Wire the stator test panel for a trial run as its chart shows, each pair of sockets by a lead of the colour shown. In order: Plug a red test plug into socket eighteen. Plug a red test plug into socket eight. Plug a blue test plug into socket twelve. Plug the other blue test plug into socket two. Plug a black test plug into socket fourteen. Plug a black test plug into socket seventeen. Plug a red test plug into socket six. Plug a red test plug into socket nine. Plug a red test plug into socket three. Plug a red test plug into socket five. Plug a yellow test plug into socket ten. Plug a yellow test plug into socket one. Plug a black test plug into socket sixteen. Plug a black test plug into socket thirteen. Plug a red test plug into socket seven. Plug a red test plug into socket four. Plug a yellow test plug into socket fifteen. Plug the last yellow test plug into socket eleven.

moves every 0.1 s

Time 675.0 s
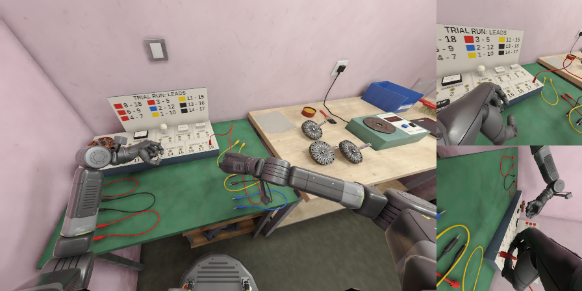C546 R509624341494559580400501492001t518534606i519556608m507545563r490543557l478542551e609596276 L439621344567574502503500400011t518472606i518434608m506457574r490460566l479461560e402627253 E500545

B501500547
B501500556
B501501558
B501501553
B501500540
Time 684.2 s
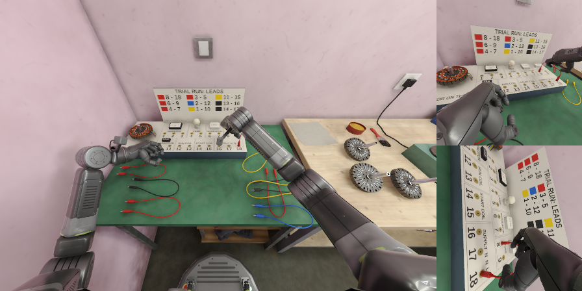C546 R517623383535589528439499579024t516520607i517574608m507544574r490540566l479539560e566603297 L440621343567574502503500400011t518472606i518434608m506457574r490460566l479461560e402627252 E500545

R536489464484516523500t499494502i499506502
R537491464485516524500t500498500i500502500
R538493465486516524500
R539494465487517525500t500501499i500498499
R539496466489516526500t500502500i500498499
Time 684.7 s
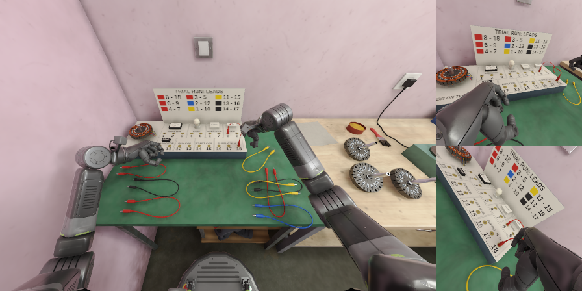C546 R533619364499600500462499593030t516516607i516577608m507544574r490540566l479539560e580611286 L439621344567574502503500400011t518472606i518434608m506457574r490460566l479461560e402627252 E500545

R539498465491516526500t501510498i501491497m500500498r500500498l500500498
R540499465493516526500t501505500i501496500m499500500r499500500l500499500
R539500466494516527500t500503500i500496501m500500501l500500501
R536503469495516527500i500497502r500500501l500500501
R531506472496515526500t500501500i500496500
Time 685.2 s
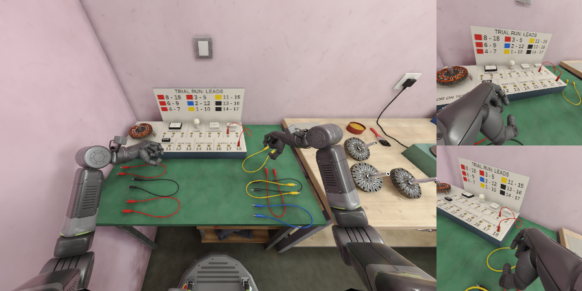C546 R549619348454589496489499599020t516522607i517570608m506544574r490540566l479539560e591622264 L439621344567574502503500400011t518472606i518434608m506457574r490460566l479461560e402627252 E500545

R523508479498513522500t501502500i501495500
R515508487499510517500t501504500
R507506494500505510500t501504500i500498500
R502504498500502504500i500499499
Rt500505498i501494498m500500498r500500498l500500498
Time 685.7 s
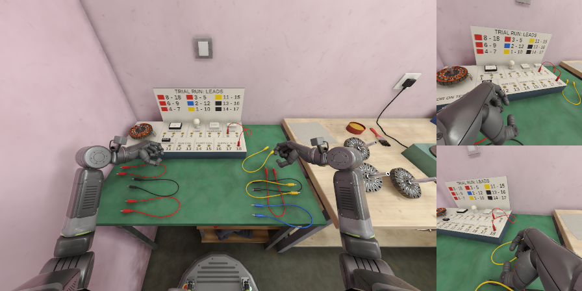C546 R555622342433574503504500600013t517527607i517565607m507544574r490540566l479539560e589628250 L439621344567574502503500400011t518472606i518434608m506457574r490460566l479461560e402627252 E500545

Rt499500500i500500501m499500500r499500500l501500500
R500500500t500502499i500498500r500500499
Rt500499501i499503501m500500501r500500501l500500501
hold
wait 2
R499500501
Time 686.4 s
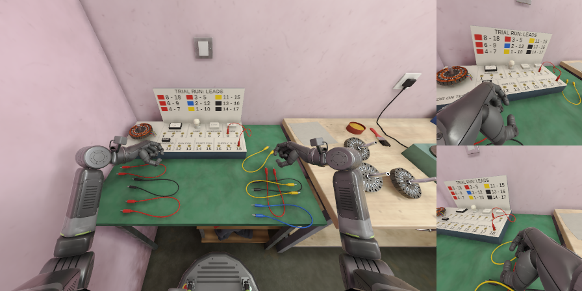C546 R555622342433574503504500600011t517528606i517565608m506544574r490540566l478539560e589628250 L439621344567574502503500400011t518472606i518434608m506457574r490460566l479461560e402627252 E500545

hold
hold
hold
B500501499
B499508490
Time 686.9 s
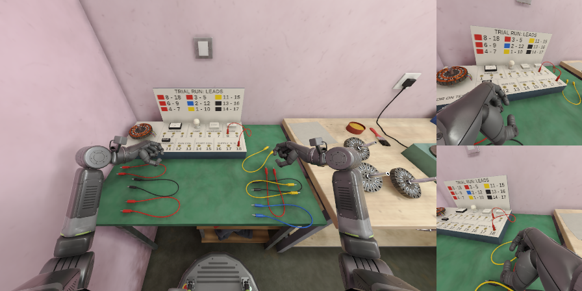C546 R555622342433574503504500600011t517528606i517565608m506544574r490540566l478539560e589628251 L439621344567574502503500400011t518472606i518434608m506457574r490460566l479461560e402627252 E500545

B499520473
B499532455
B499540445
B498543442
B498540447
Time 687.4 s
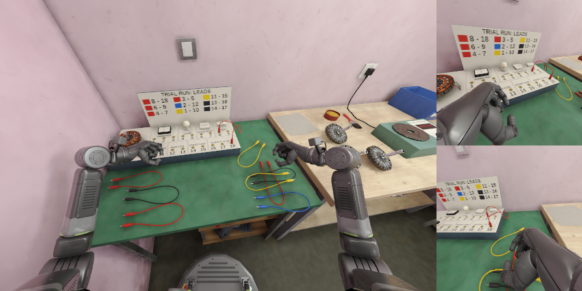C546 R555622342434575503504500600011t517528606i517565608m506544574r490540566l478539560e592629253 L439621344567574502503500400011t518472606i518434608m506457574r490460566l479461560e404627251 E500545

B499530460
B500516478
hold
hold
hold
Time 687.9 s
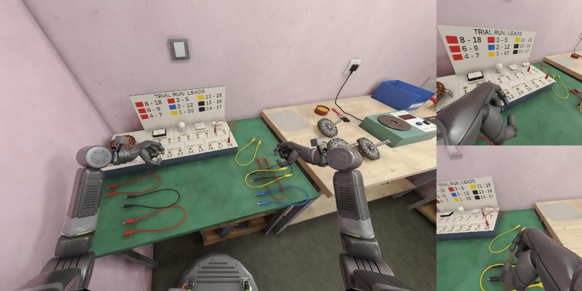C546 R556623342433574503504500600011t517528606i517565608m506544574r490540566l478539560e589628250 L440621344567574502503500400011t518472606i518434608m506457574r490460566l479461560e402627252 E500545

hold
hold
hold
hold
hold
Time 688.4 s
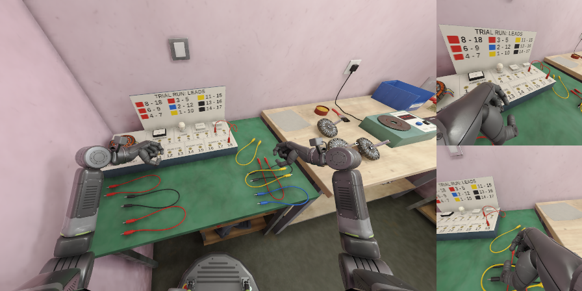C546 R555622342433575503504500600011t517528606i517565608m506544574r490540566l478539560e590628250 L439621344567574502503500400011t518472606i518434608m506457574r490460566l479461560e402627252 E500545

hold
R498502492500499498500 L503500491500495496500
R495506483500497496500 L505502481501489492500
R491513472500496495500 L507504469501486490500
R489520464500496495500 L510505461502486490500
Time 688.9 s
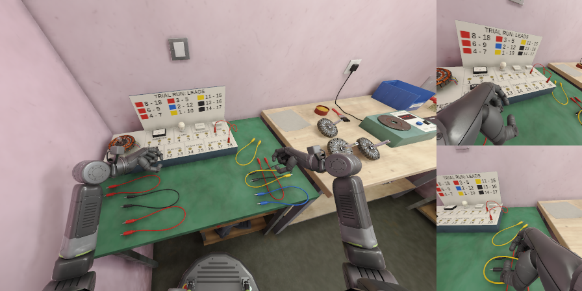C546 R553626335437578500500500600011t517528606i517565608m506544574r490540566l478539560e590629245 L442622336573567512517500401011t518472606i518434608m506457574r490460566l479461560e406632242 E500545

R488525460500496495500 L511506457503486490500
R488528460500496495500 L511508457503486490500
R488532462500496495500 L510510460503486491500
R489534466500496495500 L510511464503486491500e532495433
R491535472500496495500 L508511473504486491500e523488440
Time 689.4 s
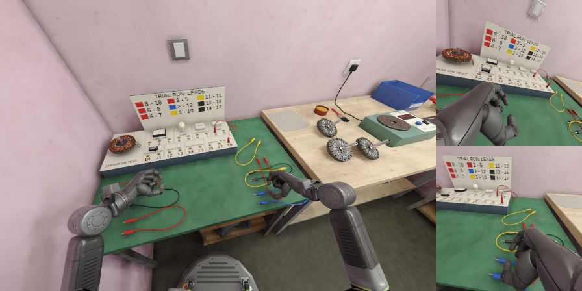C546 R547642316444583497494500600011t517528606i517565608m506544574r490540566l478539560e587632225 L447626317577553534540500409011t518472606i518434608m506457574r490460566l479461560e423635211 E500545

R493533479500497495500 L505510482504487491500e517486452
R495527488500497495500 L502507492502491494500e509490472
R497520495500497496500 L501504498e498494488
R499512499500497497500
R500506501
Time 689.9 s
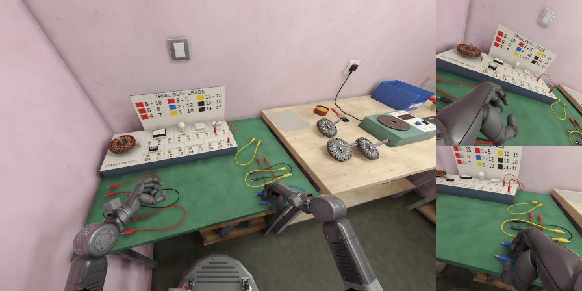C546 R546653311450586495489500599011t517528606i517565608m506544574r490540566l478539560e585632216 L448629314576547544550500413011t518472606i518434608m506457574r490460566l479461560e426631197 E500545

R500502501
hold
hold
hold
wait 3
R500499502 L500500502
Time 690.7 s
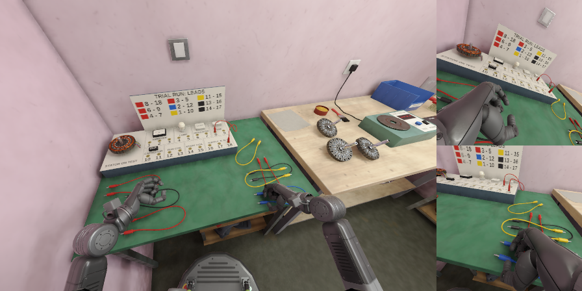C546 R546653311450587494489500599011t517528606i517565608m506544574r490540566l478539560e585632216 L448629314577547544550500413011t518472606i518434608m506457574r490460566l479461560e426631197 E500545

hold
hold
hold
R498507501500498500500
R496513501500497500500
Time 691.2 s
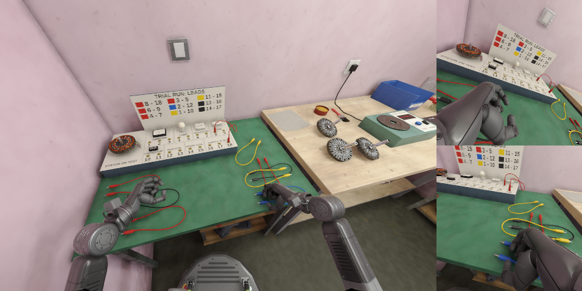C546 R546654312450587494487500599011t517528606i517565608m506544574r490540566l478539560e585632217 L448629314577547544550500413011t518472606i518434608m506457574r490460566l479461560e426631198 E500545

R497514501500497500500e496502500
R498510501t500503500i500497500
R500509500t500505500i500496501
R499509500
R499509500i500497501
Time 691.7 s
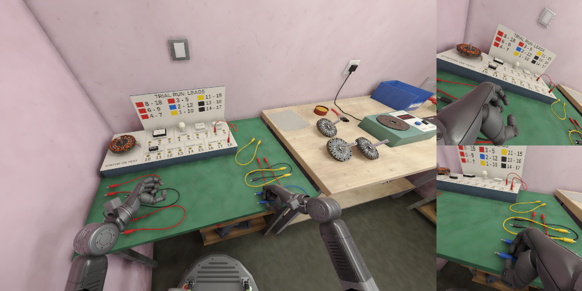C546 R545657312450587494486498599004t517533606i518560607m506544574r490540566l478539560e585632217 L448629315577547544550500413011t518472606i518434608m506457574r490460566l479461560e426631198 E500545

Rt500502500i500497502
R500504501t500502500i501495500 L500500501
Ri501495500
Rt500503499i501497498m500500499l501500499
R499504500t500507497i501493496m500500497r500500498l501500497
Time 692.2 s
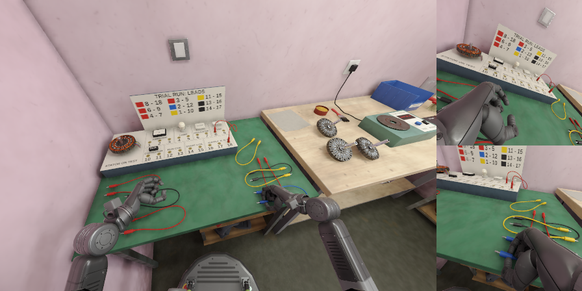C546 R545658312451587494486499599001t518534606i519556608m506544574r490540566l479539559e584632217 L448629314577547544550500413011t518472606i518434608m506457574r490460566l479461560e426631198 E500545

Rt500510495i501491494r500500497
Rm500500497l501500497
Rm500500497r500500497l501500497
R499502499i502491496m500500497r500500497
R499497499m500500497l500500498
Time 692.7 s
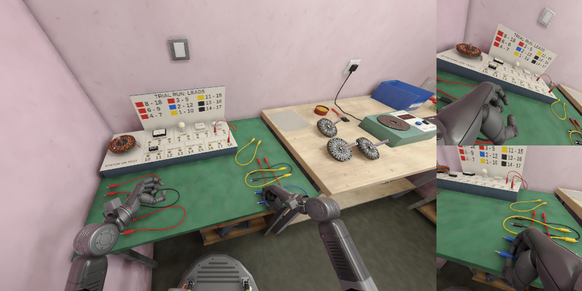C546 R545658312451587494485499599000t518535606i519556608m507544569r490540562l479539555e584632216 L448629314577547544550500413011t518472606i518434608m506457574r490460566l479461560e426631198 E500545

R499491499m500500497r500500497l500500498
R499484500
R497477501500498498500t501507497i500493496m500500497r500501497l500501498
R492469501501493494500t501504498i500495497m500500497
R483462502502488489500t500505498r500501498
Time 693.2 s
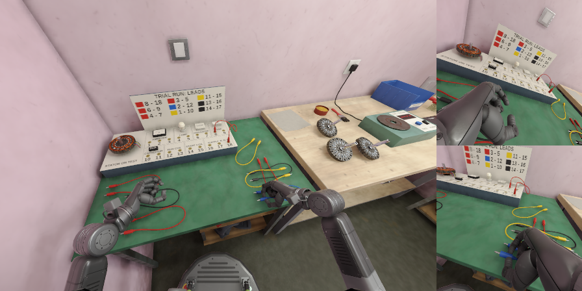C546 R543647312456589491480500598000t518535606i519556608m507544564r490541558l479540552e587632220 L448628314577547544550500413011t518472606i518434608m506457574r490460566l479461560e426631198 E500545

R471457502503483485500t500506498i501494497m500501498r500501498l500501499
R460458502505481483500t501507497i501493496e501498561
R451464502507480482500t501508496i501492496r500501499l500501499e488499565
R445472502509480482500t502509495i502491495r499501499e477499565
R441479504510479483500t501510495r499502499l500501500e469497563
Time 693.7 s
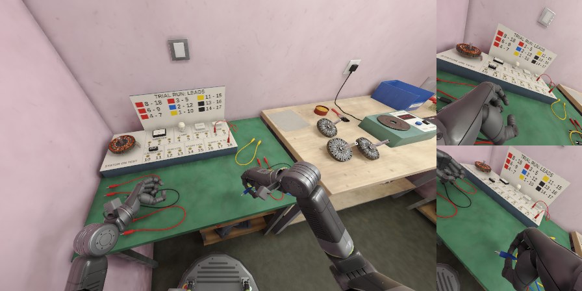C546 R522631312488599493449500586001t518535606i519556608m507545563r490542556l478541551e586631249 L448629314577547544550500413011t518472606i518434608m506457574r490460566l479461560e426631197 E500545

R440485506511479484500t501507497i502493496e462495558
R439490508511479485500t500505498i500495497
R439493510513479486500
R439495513514479487500m500500501e469479547
R440496516515479488500t501506497i501494497e479468551
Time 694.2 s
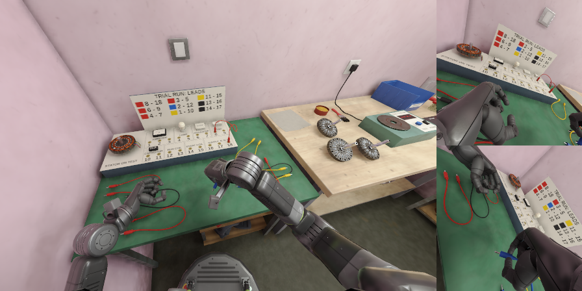C546 R493626318513598514422501563001t517534606i519556608m507545563r490543556l478542551e568626275 L448629314577547544550500413011t518472606i518434608m506457574r490460566l479461560e426631197 E500545

R442498521516479490500t501507496i501493496e477468545
R444499525517480491500t501508496i502492496e472475533
R446499528517480493500t501509496i502491495m500500499
R448498532518479494500t501510495
R452499536518479495500
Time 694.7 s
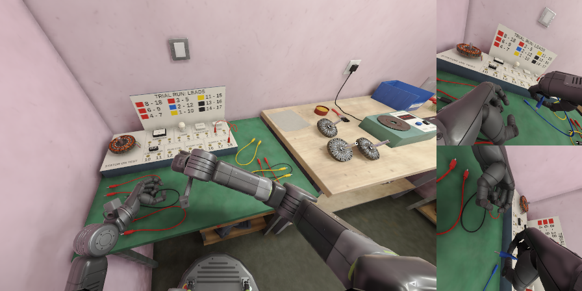C546 R466625333517586547405501532001t518535606i519556608m507545563r490543556l478542551e554612292 L448629314577547544550500413011t518472606i518434608m506457574r490460566l479461560e426631197 E500545

R455500540519479496500
R457500543519479498500
R459501545519479499500e488471519
R462501546519479501500e492458525
R466502548519478502500e491460521
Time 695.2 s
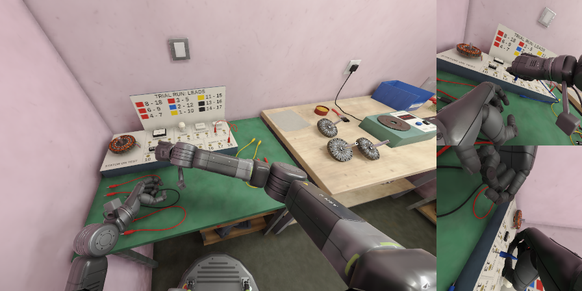C546 R445625355499565576400502497001t518535606i519556608m507545562r490543556l478542551e545598302 L448629314577547544550500413011t518472606i518434608m506457574r490460566l479461560e426631197 E500545

R471504546519478504500e487473512
R477507540517480505500
R484511530515483505500
R491513521511488505500
R496513511
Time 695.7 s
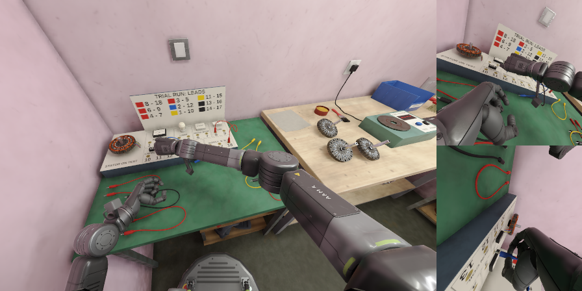C546 R434629372474543586405501470001t518535606i519556608m507545562r490543556l478542551e538589305 L448629314577547544550500413011t518472606i518434608m506457574r490460566l479461560e427631197 E500545

R500509505501498502500t501509496i501492495
R501506500t500506498i500495497
Rt500505498
R501500500m500500501
Rt501505498
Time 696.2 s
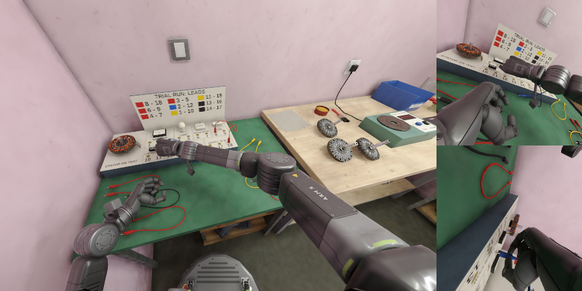C546 R434631372473543586405500470001t517535606i519556608m507545563r490543556l478542551e537590304 L448629314577547544550500413011t518472606i518434608m506457574r490460566l479461560e426631197 E500545

Rr500500501
hold
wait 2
R502499499
hold
R502499499
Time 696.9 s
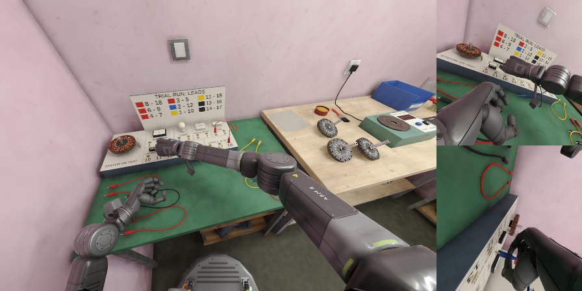C546 R434631372473543586405500470001t518534606i519556608m507545563r490543557l478542551e537590304 L448629314577547544550500413011t518472606i518434608m506457574r490460566l479461560e426631197 E500545

hold
hold
R502502499495500499500
R504506500491500498500
R504507501492500499500e496482506
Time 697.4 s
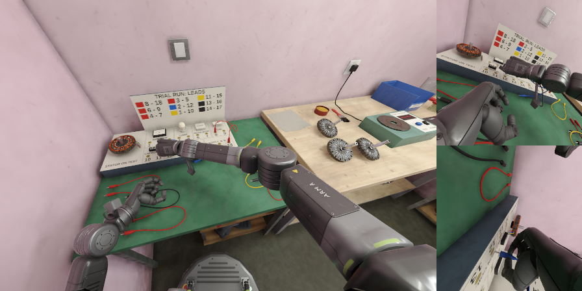C546 R435633372473549583405499470001t518534606i519556608m507545563r490543557l478542551e537586306 L448629314577547544550500413011t518472606i518434608m506457574r490460566l479461560e426631197 E500545

R503508501e496496501
R501505500e498503499
R501502500
hold
Rt500506497i501494497r500500499
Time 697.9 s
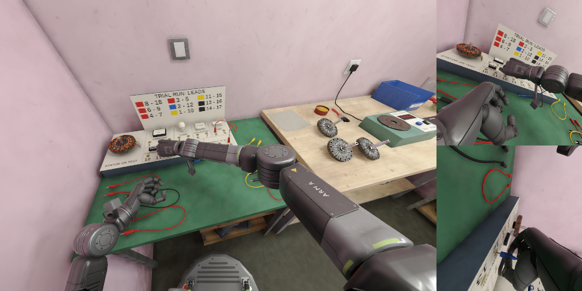C546 R435635372473551582405498470001t517535606i519556608m507545563r490543557l478542551e536585306 L448629314577547544550500413011t518472606i518434608m506457574r490460566l479461560e426631197 E500545

Rt501507496i502493496
Rt501508496i502492496
Rt501509496i501491495
Rt501510495i501490494m500500499
hold
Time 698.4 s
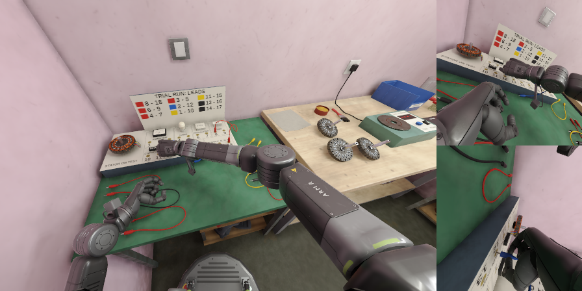C546 R435635372473551582405498470001t517535606i519556608m507545563r490543556l478542551e536585306 L448629314577547544550500413011t518472606i518434608m506457574r490460566l479461560e426631197 E500545

R502502500t502514493i503487492m500500501
R501503500t503521487i504480486r500500501l501499501
R502506501t504525483i506477482m500500501
R502509501500500499500r500500499
R503513501m500500499r500500499l500501499
